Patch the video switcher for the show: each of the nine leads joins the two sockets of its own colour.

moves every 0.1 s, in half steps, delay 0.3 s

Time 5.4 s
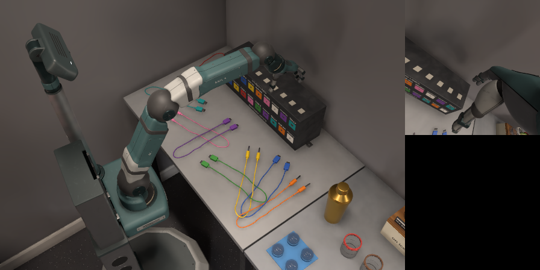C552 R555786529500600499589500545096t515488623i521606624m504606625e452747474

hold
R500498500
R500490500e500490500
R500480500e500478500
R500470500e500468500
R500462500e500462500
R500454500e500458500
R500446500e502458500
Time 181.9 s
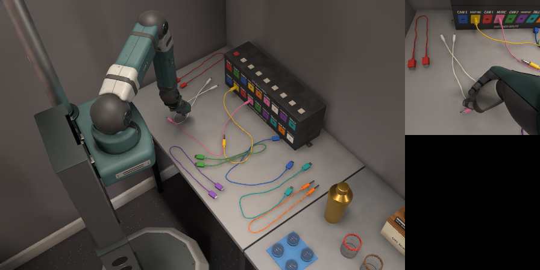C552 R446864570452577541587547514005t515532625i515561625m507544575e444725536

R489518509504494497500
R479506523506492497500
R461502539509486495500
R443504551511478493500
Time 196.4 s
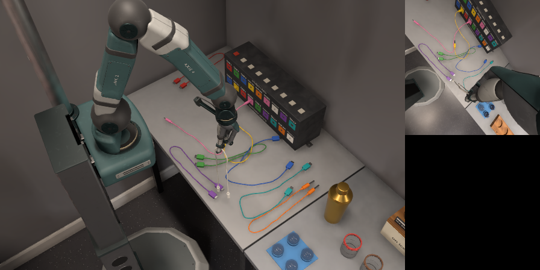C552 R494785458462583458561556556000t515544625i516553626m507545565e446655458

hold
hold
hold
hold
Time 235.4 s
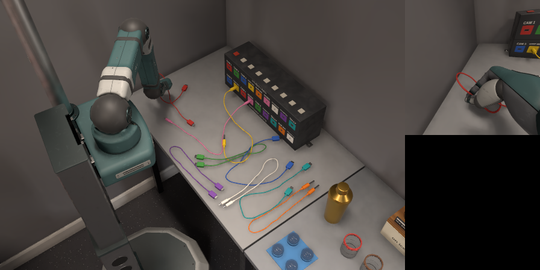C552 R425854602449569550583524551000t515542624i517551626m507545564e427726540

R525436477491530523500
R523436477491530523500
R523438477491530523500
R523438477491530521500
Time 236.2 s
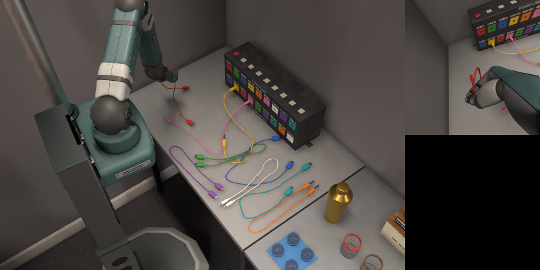C552 R436826592453559565582557507000t514541624i517552626m507545564e432695530

hold
hold
R500500500500500500500
hold
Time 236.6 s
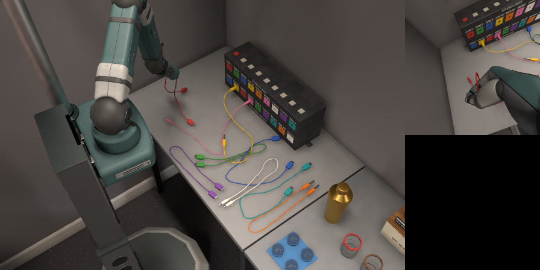C552 R438821590455559567579562499000t514541624i517552626m507545564e432690527

hold
R497496496501510506500
R493494493502522514500
R491490491503530521500
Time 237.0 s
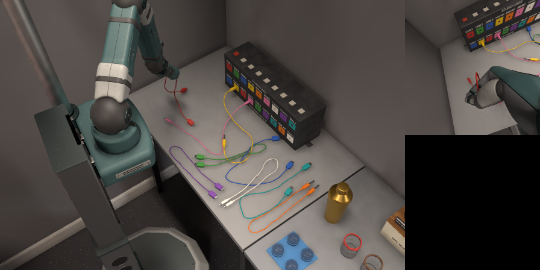C552 R438821590455559567579562499000t514541624i517552626m507545564e432690527

R489488489505536525500
R485488488506540529500
R485490488504540529500
R483498492503532525500
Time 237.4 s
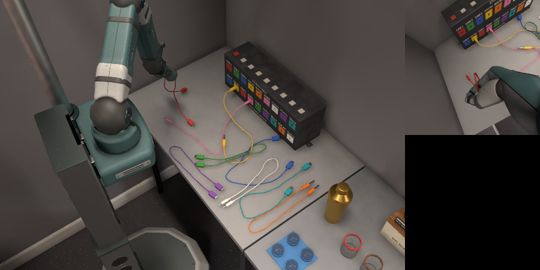C552 R436819589462550577567573486000t514541624i517552626m507545564e430688526

R478512497501524520500
R473530503498512514500
R469546508495502505500
R466558512494494503500
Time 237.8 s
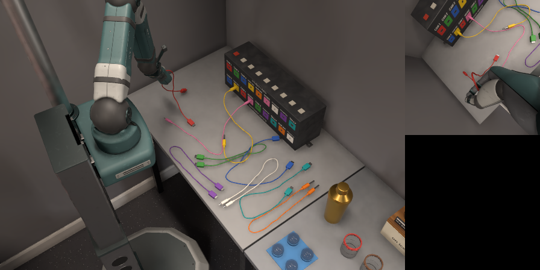C552 R433818588474542587547584474000t514541624i517552626m507545564e427688526

R464562513494492501500
R464564513494490499500
R464564513494490499500
R464564513494492499500
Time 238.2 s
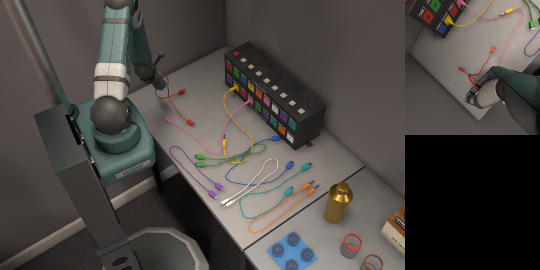C552 R427828590472544585545584471000t514541624i517552626m507545564e424694531

R464564511492492499500
R464564511492490499500
R464564513494490499500
R464562513494492499500
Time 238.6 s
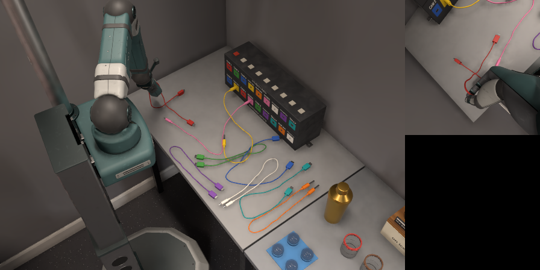C552 R418844593466549580547583470000t514541624i517551626m507545564e419710538

R464562513492492499500
R464564511492492499500
R464562511494492499500
R472550511496494499500
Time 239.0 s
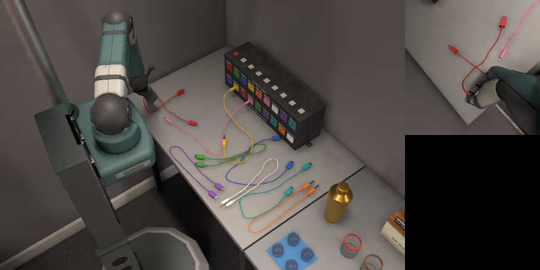C552 R410858596461553575550581469000t514541624i517551626m507545564e414723540

R479534507496496499500
R490518503
hold
hold
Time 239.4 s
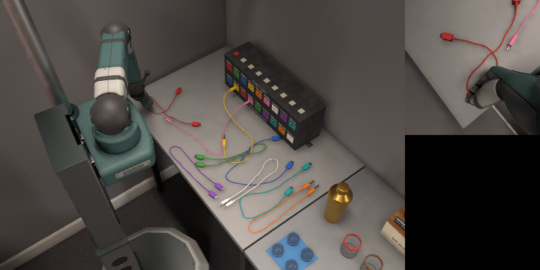C552 R404869598458556571552580468000t514541624i517551626m507545564e411732541

hold
R500496500t502505499i501495498m500500501
R500494500t501497500i500503500m500499504
Rt501489500i499512500m500498508
Rt501487500i499514500m500499508
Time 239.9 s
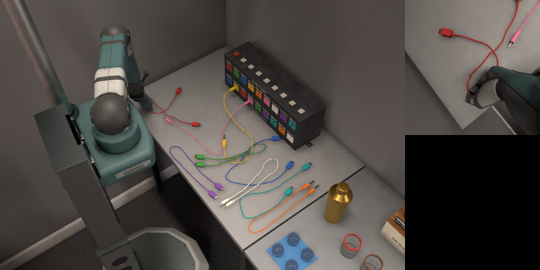C552 R403870598457556571552579468000t514542624i517551626m507545564e410734541

R500498500m500500503
R502496496t500494500i499506500m500500502
R513480477i499503500m500500502
R525458459500502500500i499503500
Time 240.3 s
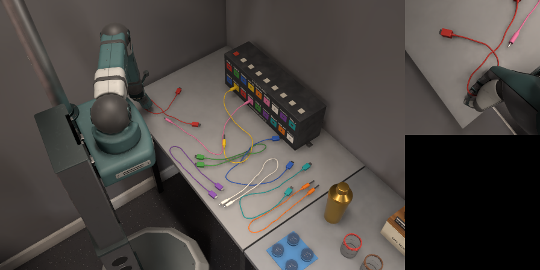C552 R403870598457556571552579468003t515533624i516560625m507543572e410734541

R532428454502500498500i500501500
R536404458503494494500t500494500i500506500
R550396460504480486500t500492500i500508500
R562396460507466479500
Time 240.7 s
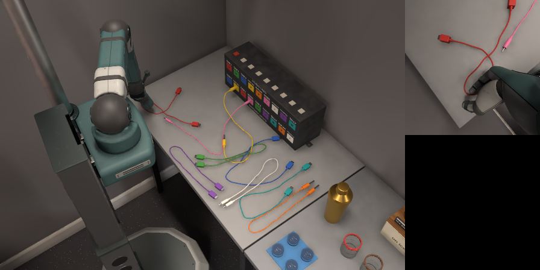C552 R406865593458557571552579468012t515528624i515566625m507543574e412728541

R568398460507462475500
R568398460506462472500i500501500
R568396460506462471500
R568396460506464471500
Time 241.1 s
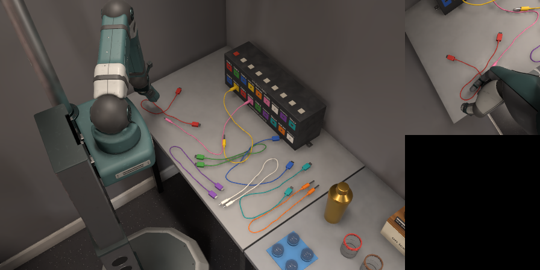C552 R416844584454558567563575478022t515521624i515573625m507543575e419706536

R568398460504464470500
R568398460500464468500
R566398460500464468500
R566396460498466467500
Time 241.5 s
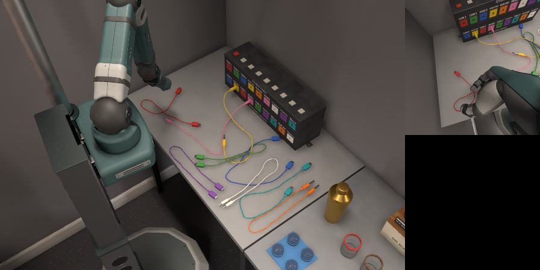C552 R432819574450567555582558504024t515520624i515574625m507543575e431680520

R566396460496466467500
R566398460496466465500
R564398460494468465500
R564398460492468465500
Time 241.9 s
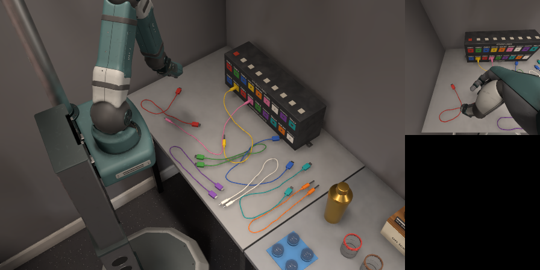C552 R447797565455579542589537526024t515520624i515574625m507543575e433663499

R564398460490468464500
R564398460489468464500
R564398460487466464500
R561402462485468464500
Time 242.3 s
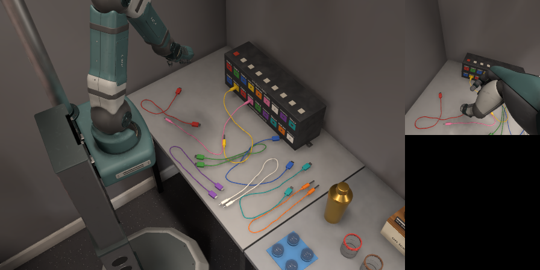C552 R461776556469590529587515547024t515520624i515574625m507543575e428653476

R552420468488474470500
R537444477491482479500
R522470489493490489500
R509490495
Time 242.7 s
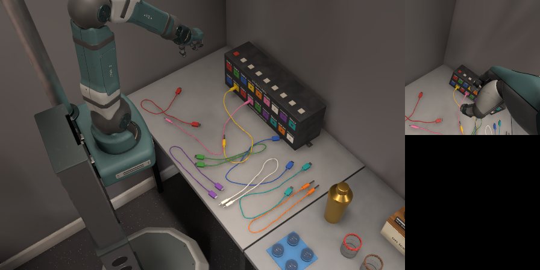C552 R473757548487598516577500564024t515520624i515574625m507543575e421650462

hold
hold
R500502500
R500506500e500506500
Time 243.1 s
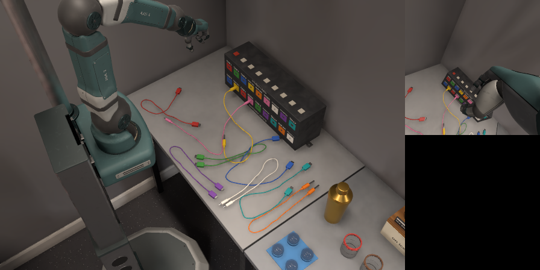C552 R478749545495599511571496570024t515520624i515574625m507543575e418650458

R500514500e498516498
R500524500e498526498
R500532500e500534500
R500542500e502538502
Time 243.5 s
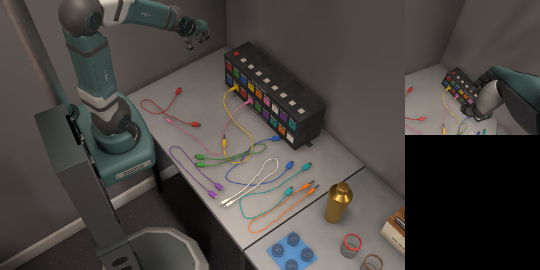C552 R478751544495599511571496570024t515520624i515574625m507543575e418651458

R500550500e503540504
R500548500e503542504
R500546500e502542502
R500542498e500542500
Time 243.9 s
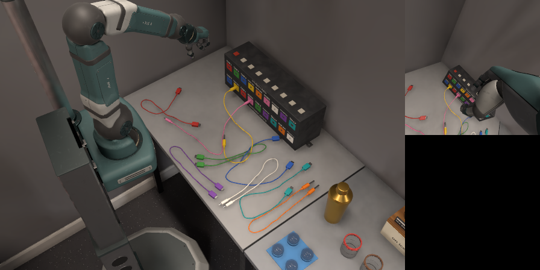C552 R478758544495599511571496570024t515520624i515574625m507543575e418657458

R500542498e500542500
R500542500e500542500
R500540500e500542500
R500540500e500542500
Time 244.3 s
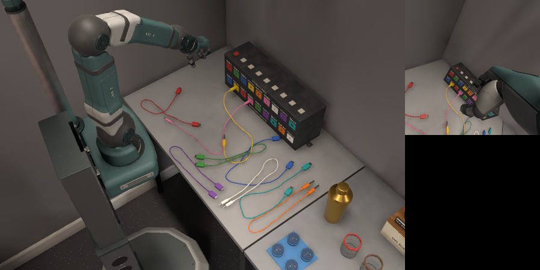C552 R478768544495599511571496570024t515520624i515574625m507543575e419666458

R500538500e498542498
R500540500e500542500
R502542500e500542500
R502544500e500542500
